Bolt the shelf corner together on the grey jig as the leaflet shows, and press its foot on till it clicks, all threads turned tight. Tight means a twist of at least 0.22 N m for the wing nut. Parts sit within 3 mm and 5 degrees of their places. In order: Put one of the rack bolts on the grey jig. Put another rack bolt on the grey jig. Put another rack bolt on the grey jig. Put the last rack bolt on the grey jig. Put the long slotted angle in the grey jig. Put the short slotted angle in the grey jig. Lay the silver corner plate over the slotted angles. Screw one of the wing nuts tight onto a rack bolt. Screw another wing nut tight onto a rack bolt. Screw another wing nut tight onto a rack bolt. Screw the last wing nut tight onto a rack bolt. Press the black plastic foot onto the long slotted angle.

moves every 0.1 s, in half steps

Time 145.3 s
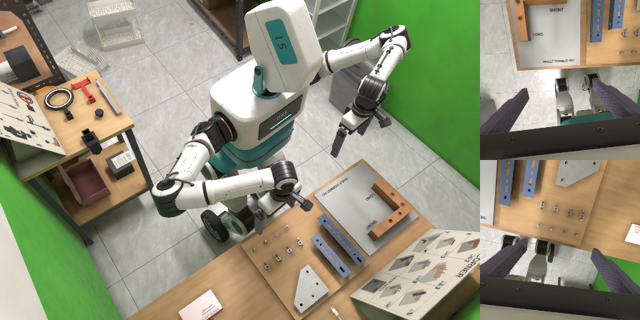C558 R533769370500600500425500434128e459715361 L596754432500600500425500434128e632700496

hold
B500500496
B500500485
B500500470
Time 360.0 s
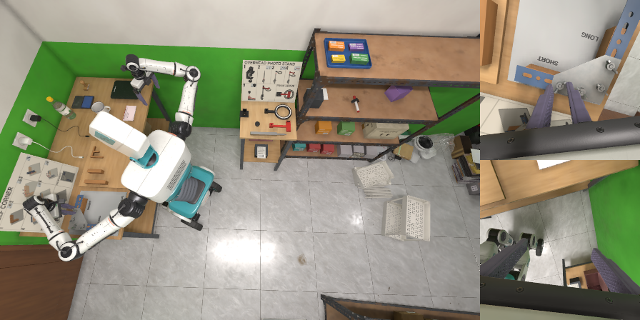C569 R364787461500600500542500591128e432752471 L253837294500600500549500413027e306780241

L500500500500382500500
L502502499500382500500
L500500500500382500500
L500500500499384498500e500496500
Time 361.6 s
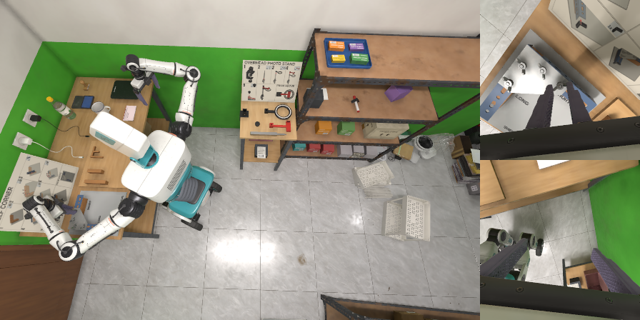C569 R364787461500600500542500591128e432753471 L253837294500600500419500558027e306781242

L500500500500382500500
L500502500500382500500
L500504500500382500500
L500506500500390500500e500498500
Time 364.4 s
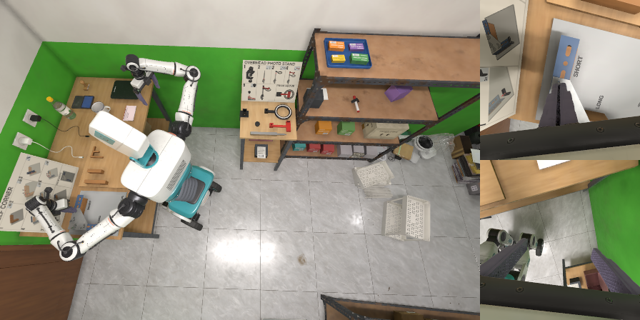C569 R364787461500600500542500591128e432752471 L253841294500600500598500522003e306782241

L502500499500618500500e502494496
L499500498500618500500
L499500498500618500500
L499500498500618500500
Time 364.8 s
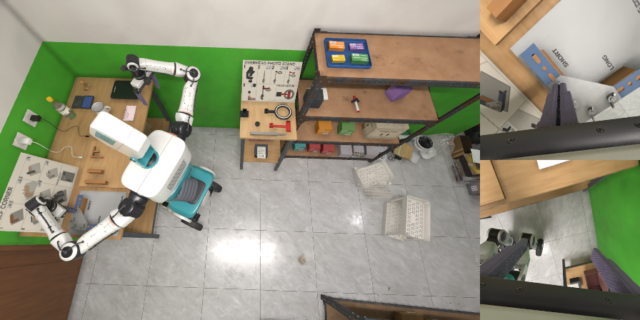C569 R364787461500600500542500591128e432752471 L253841294500600501578500437003e306781241

L499500498498618501500
L499500498498616501500e500494500
L499500498500616500500
L499500498501618502500
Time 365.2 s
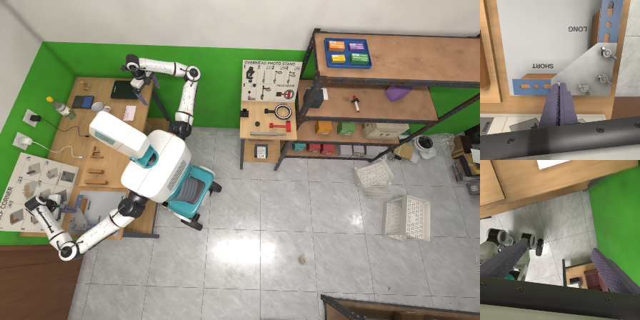C569 R364787461500600500542500591128e432752471 L253841294501600500501500400003e306781241

L500500500501618502500
L500500500498610501500
L500500500498568501500
L500500500500524500500
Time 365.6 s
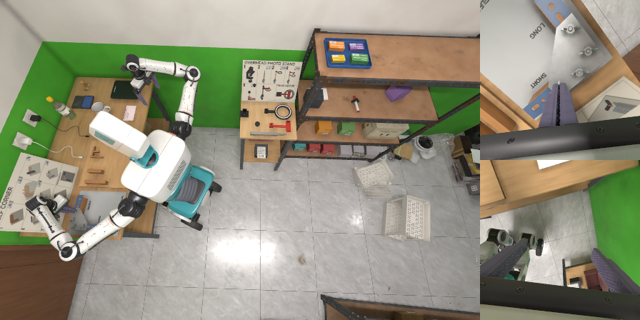C569 R364787461500600500542500591128e432752471 L253841294500600500441500419003e306781241

hold
hold
L500500500500500500524
hold
hold
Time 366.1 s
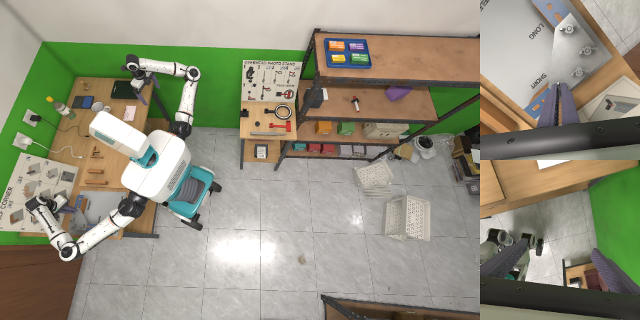C569 R364787461500600500542500591128e432752471 L253841294500600500440500420017e306781241

hold
L500498500500492500500
L500490500500452500500
L498482501500408500500e497490502
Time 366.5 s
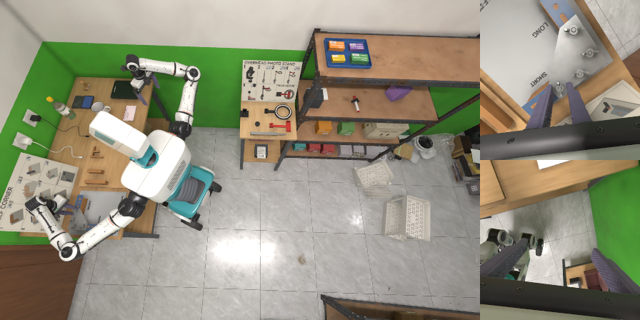C569 R364787461500600500542500591128e432752471 L253840294500600500454500411027e306781241

L498486501500388500500e498490501
L500494500500386500500e500498500
L502500499500386500500
L500502500500386500500
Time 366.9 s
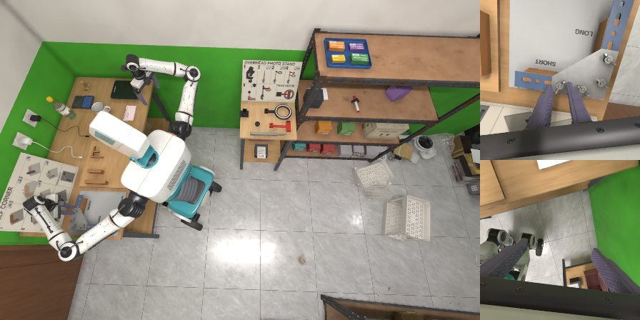C569 R364787461500600500542500591128e432752471 L253838294500600500537500407027e306780241

L500500500500384500500
L500500500500384500500
L500500500500386500500e498498501
L500500500500386500500
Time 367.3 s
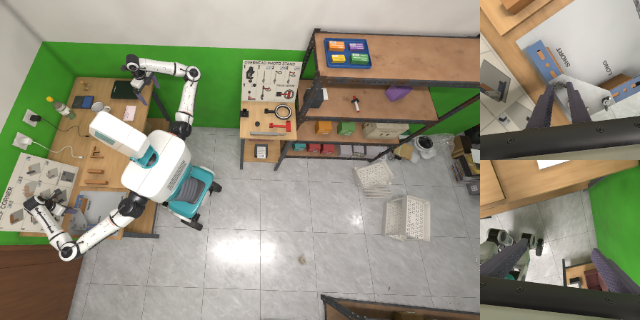C569 R364787461500600500542500591128e432752471 L253838294500600500595500468027e306781241

L500500500500386500500
L500500500502386499500
L500504500502384499500e498498501
L500506500499392498500
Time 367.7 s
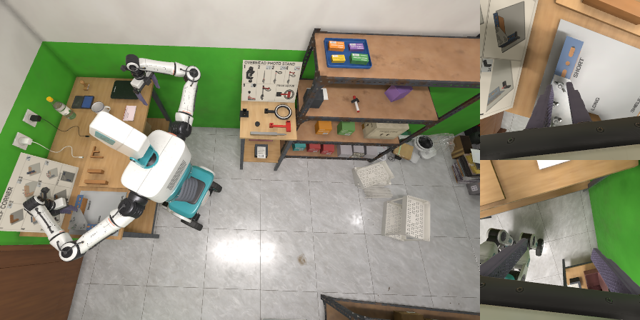C569 R364787461500600500542500591128e432752471 L253838294500600500585500553027e306781241

L500512500500434500500
L500516500500478500473
L502510499
L500504500500500500500
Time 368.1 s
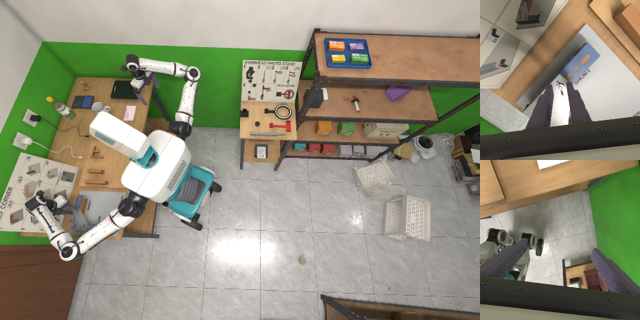C569 R364787461500600500542500591128e432752471 L253841294500600500566500575027e306782241

hold
L500500500
hold
L500500500500506500500
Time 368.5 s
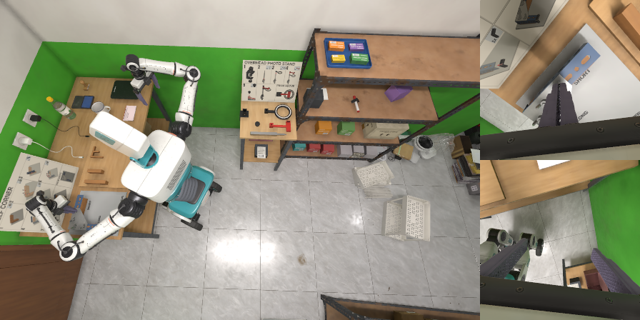C569 R364787461500600500542500591128e432752471 L253841294500600500566500575003e306782241

L500500500500534500500
L500500500500562500500
L500500500500576500500
L500500500500578500500
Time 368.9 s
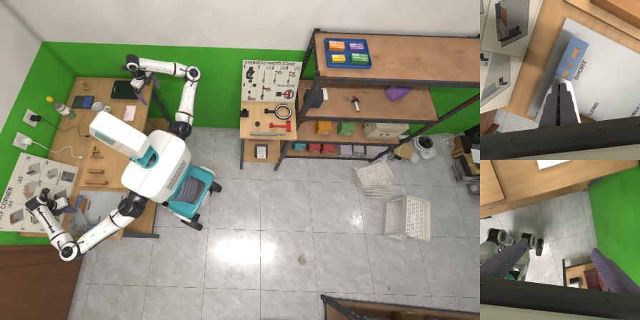C569 R364787461500600500542500591128e432752471 L253841294500600500590500544003e306782241

L500500500500578500500e500494500
L500500500500578500500
L500500500500572500500
L500500500500566500500
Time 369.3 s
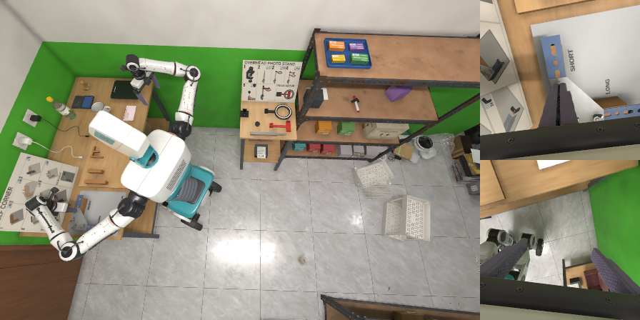C569 R364787461500600500542500591128e432752471 L253841294500600500599500489003e306781241

L500500500500564500500
L500500500500564500500
L500500500500564500500
L500500500500560500500
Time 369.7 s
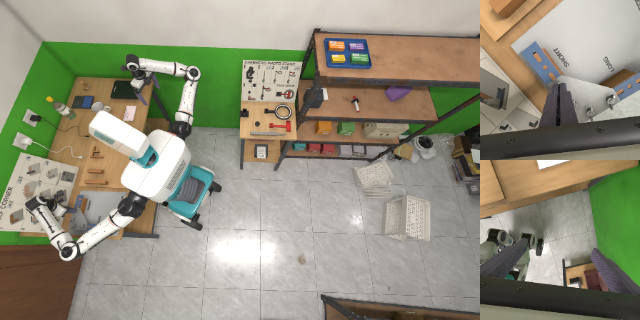C569 R364787461500600500542500591128e432752471 L253841294500600500584500446003e306782241

L500500500500538500500
L500500500500516500500
hold
hold
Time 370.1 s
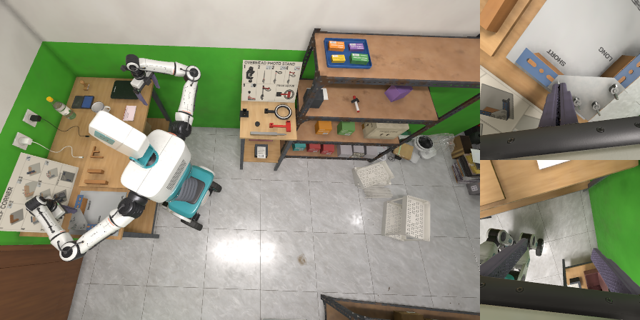C569 R364787461500600500542500591128e432752471 L253841294500600500574500433003e306782241

R494498492 L500500500500504500520
R487494480 L500498500
R477490460 L500492500
R468486441 L500484503500504500500
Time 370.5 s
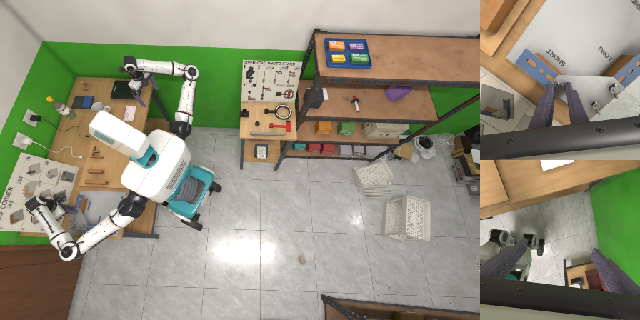C569 R362786457500600500542500591128e429749470 L253840294500600500574500432023e306781241

R457484427 L500474513504512502500
R453482418 L500464523505522504527
R453480415e445448474 L499460538507536510500e495484504
R450480415e443448468 L500460556511550512500
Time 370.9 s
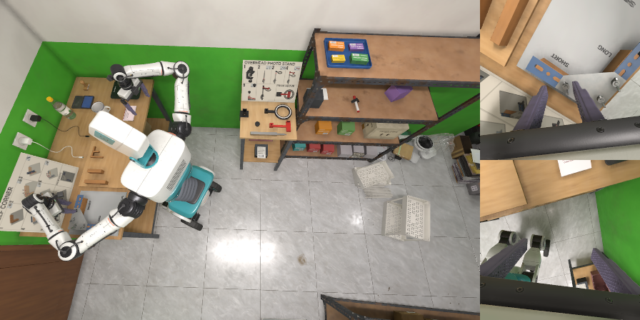C569 R352782439500600501542499591128e418738466 L253833299496600504561505421050e305779242

R450478415e441450465 L501460564511558514500
R450480415e438454462 L499462568511562517500
R451480416e440458458 L499464571510562520500
R453480418e439460453 L499464571511562522500
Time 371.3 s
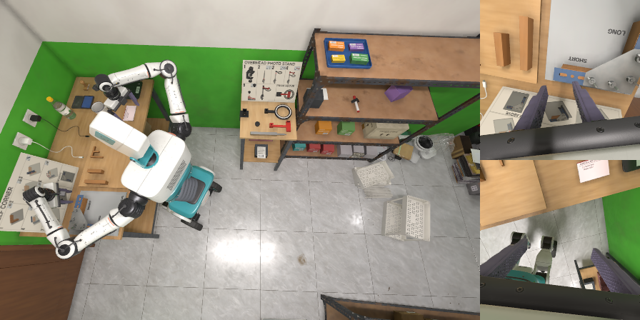C569 R341778420500600501542499591128e404728457 L252825314488598515518517403050e303778245

R456482423e445466454 L501464570508562524500
R463484435e454474460 L499462568507562525500
R473490455 L498462570505560526500
R484494472 L499462571505560529500
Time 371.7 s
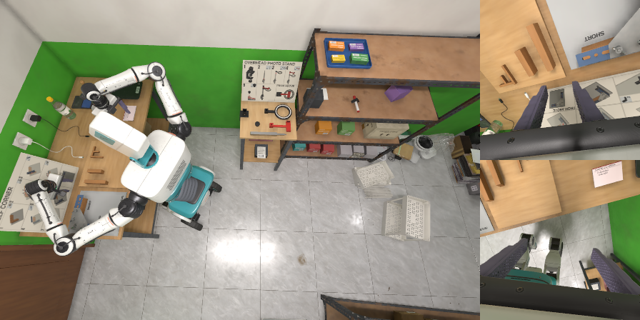C569 R333774406500600500542499591128e393722448 L252816329480594528469520407050e301777249

R493498488 L501462570503558533500
L499462568503556533500
L500466563500550530500
L500472553501542527500
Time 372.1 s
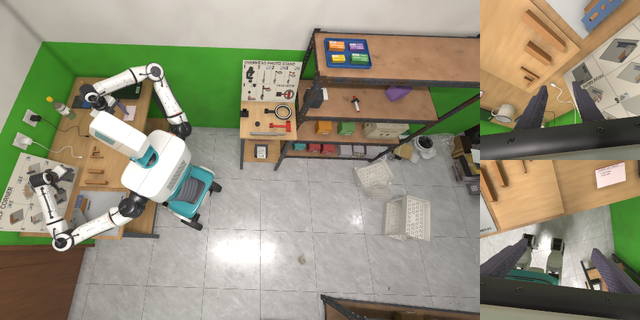C569 R332774405500600500542500591128e392721448 L252808344472588538430508429050e298776253

L501480537500530520500
L499488521500518513500
L500494510
L501498504501502502500
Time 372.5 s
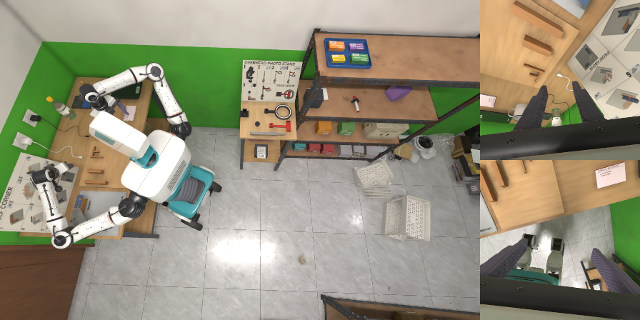C569 R332774405500600500542500591128e392721448 L252805350469585543419500442050e297776255

hold
hold
hold
B498500500
B494500501
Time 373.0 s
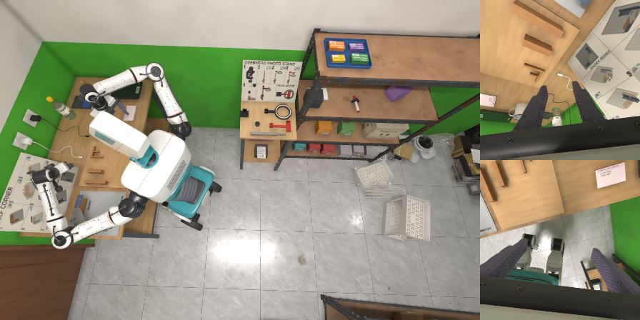C569 R333774405500600500542500591128e393721448 L252805350469585543419500442050e297776255

B489500501
B484500501
B480500501
B476500502
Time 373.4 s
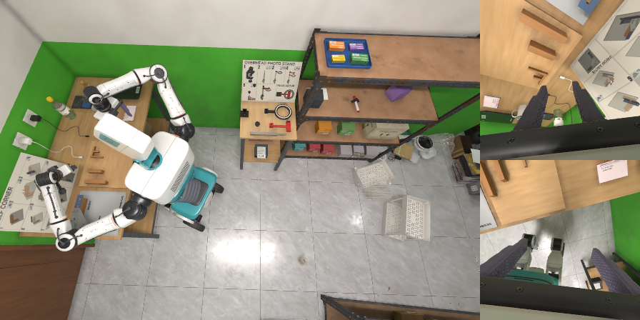C569 R338774402500600500542500591128e398721445 L258805347469585543419500441050e303776252

B472500502
B468500503
B464500503
B460500503
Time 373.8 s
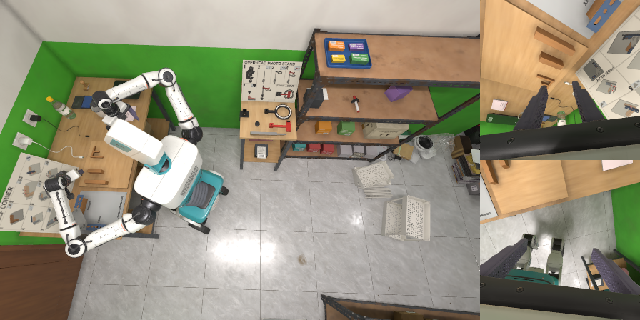C569 R350774395500600500541500591128e410721439 L271805340469585543419500441050e317776245

B456500503
B452500503
B449500504
B446499504
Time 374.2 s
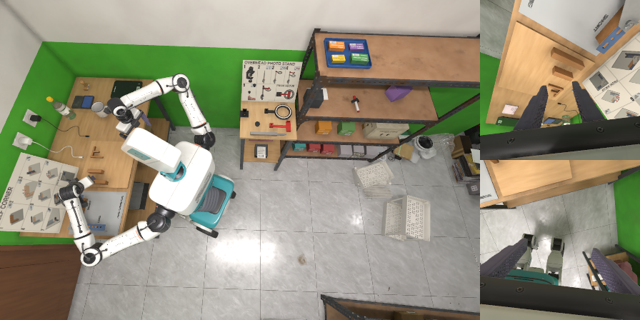C569 R369774386500600500540500592128e428721430 L290805330468585543420500440050e337776236

B444499504
B441500504
B438500505
B435500505
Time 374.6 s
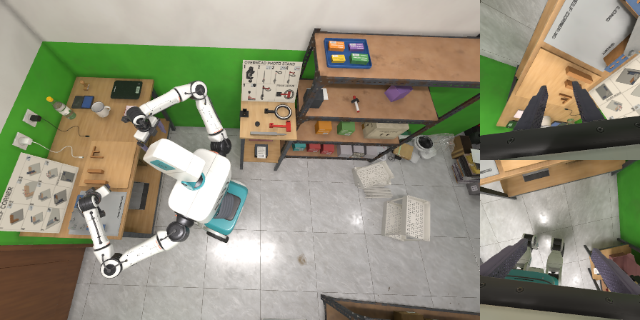C569 R392774375500600500539500592128e450721420 L313805317468585542421500439050e362776224

B433500505
B432500505
B430499505
B428499505
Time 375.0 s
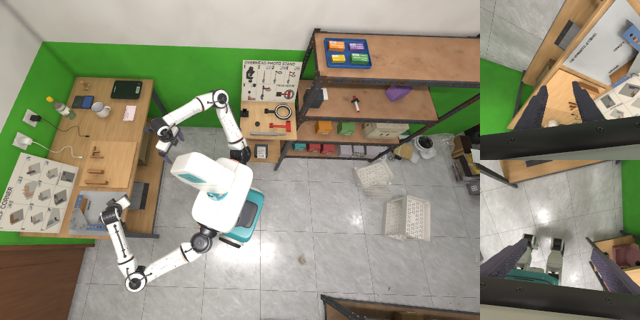C569 R419774362500600500537500593128e477721408 L341805303467585542422500438050e391776211

B427500506
B427500506
B427500506
L500500500 B426499505
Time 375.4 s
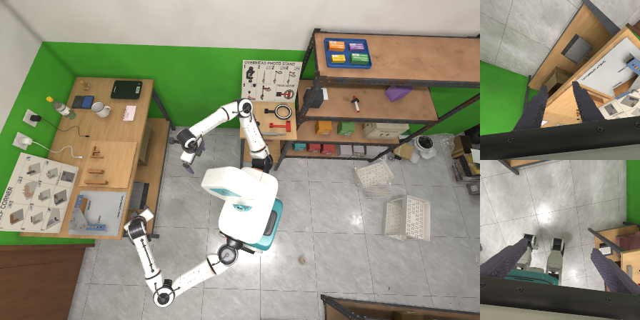C569 R448774349500600500536500593128e505721396 L371805289466585541423500436050e423776197

B425499505
B426500506
B427500506
B427500505
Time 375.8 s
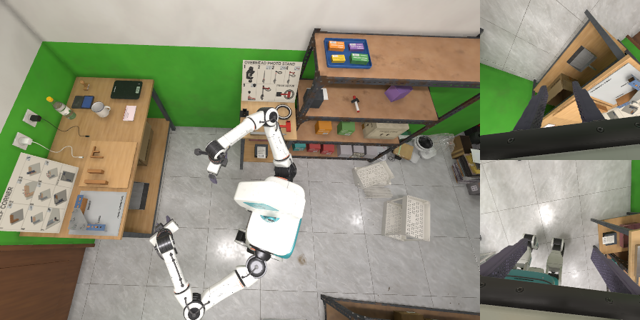C569 R478774336500600500534500594128e534721384 L402805275465585541424500435050e455776184

B428499505
B430499505
B432500505
B433500505
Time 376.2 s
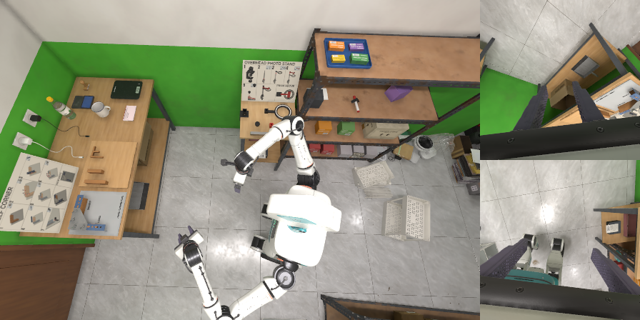C569 R506774325500600500533500595128e561721373 L432805262465585540425500434050e486776172

B435500505
B437500505
B440500505
B443499504
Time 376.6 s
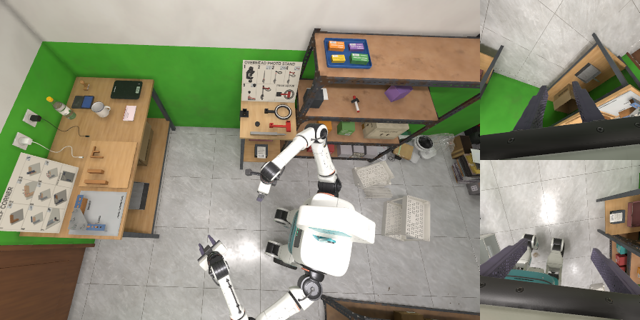C569 R532774314500600500531500595128e586721364 L458805250464585539426500433050e514776162

B446499504
B449500504
B452500504
B455500503
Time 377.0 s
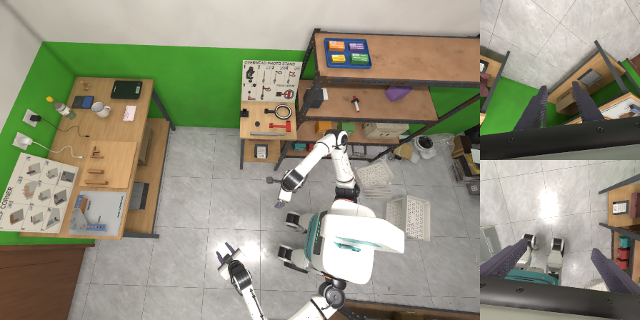C569 R553774306500600500530500595128e607721357 L480805242464585539427500432050e537776154

B459500503
B463500503
B468500502
B472500502
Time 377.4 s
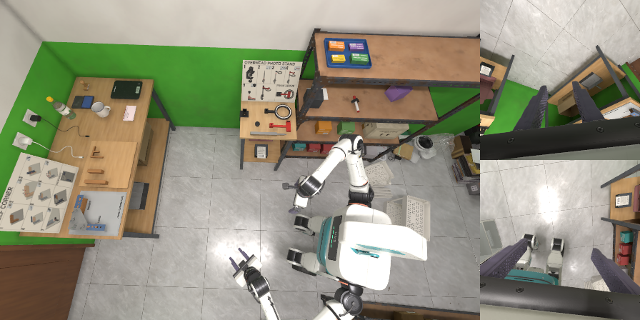C569 R568774301500600500529500596128e622721352 L496805236463585539427500431050e554776148

B475500502
B479500502
B484500501
B489500501
